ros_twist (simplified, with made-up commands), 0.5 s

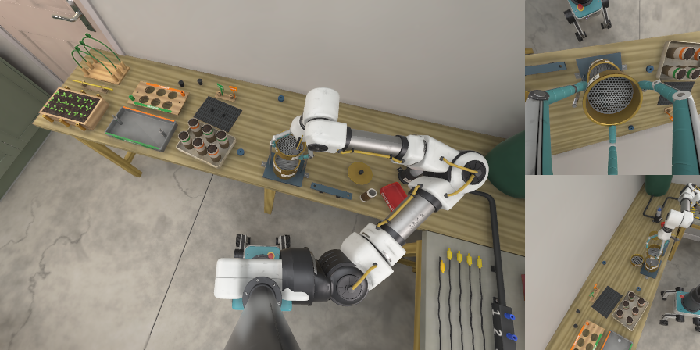R 472 -100 250, 20 13 -97, 77 59 24, 109, tips 0 -59 199, 53 31 200, -54 32 199. Base. Camera 74 -6 960, 36 1 -93, 2 -100 0

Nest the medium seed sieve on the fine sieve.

twist: {linear: {x: -0.001, y: 0.000, z: -0.166}, angular: {x: 0.00, y: -0.01, z: 0.00}}
gripper: {position: 0.095}
thumb: {thumb_x: 0.000, thumb_y: 0.000, thumb_z: 0.000}
index: {index_x: 0.000, index_y: 0.000, index_z: 0.000}
middle: {middle_x: 0.000, middle_y: 0.000, middle_z: 0.000}
cmd_vel: {linear: {x: 0.000, y: 0.000}, angular: {z: 0.000}}
